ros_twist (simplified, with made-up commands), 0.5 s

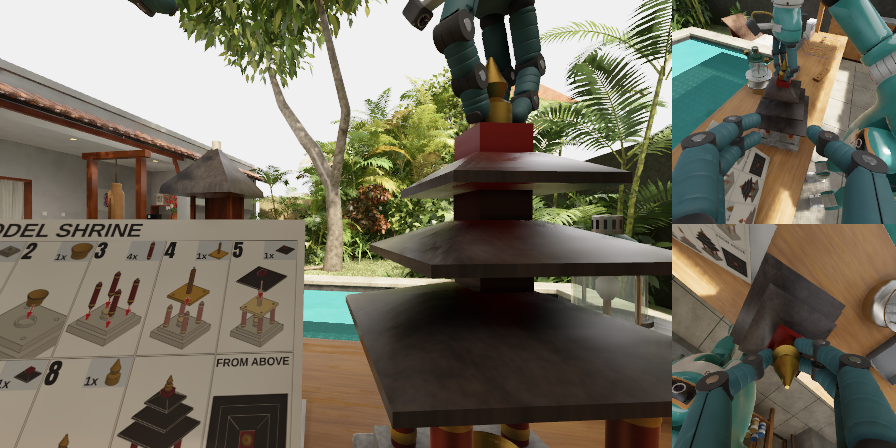R 381 -214 1200, -1 -1 -100, 32 -95 0, 20, tips 0 -19 145, 12 19 146, -12 18 146. L 401 26 1281, -8 -85 -53, -100 9 0, 50, tips 0 34 145, 12 -33 147, -12 -33 147. Base. Head -18 0. Camera 194 -28 1110, 95 -31 0, -31 -95 0

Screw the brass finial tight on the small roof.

right_twist: {linear: {x: 0.003, y: -0.001, z: 0.000}, angular: {x: -0.02, y: -0.01, z: -2.23}}
right_gripper: {position: 0.005}
right_thumb: {thumb_x: 0.000, thumb_y: 0.000, thumb_z: 0.000}
right_index: {index_x: 0.000, index_y: 0.000, index_z: 0.000}
right_middle: {middle_x: 0.000, middle_y: 0.000, middle_z: 0.000}
left_twist: {linear: {x: 0.000, y: 0.000, z: 0.000}, angular: {x: 0.00, y: 0.00, z: 0.00}}
left_gripper: {position: 0.050}
left_thumb: {thumb_x: 0.000, thumb_y: 0.000, thumb_z: 0.000}
left_index: {index_x: 0.000, index_y: 0.000, index_z: 0.000}
left_middle: {middle_x: 0.000, middle_y: 0.000, middle_z: 0.000}
cmd_vel: {linear: {x: 0.000, y: 0.000}, angular: {z: 0.000}}
head: {pan: 0.00, tilt: 0.00}
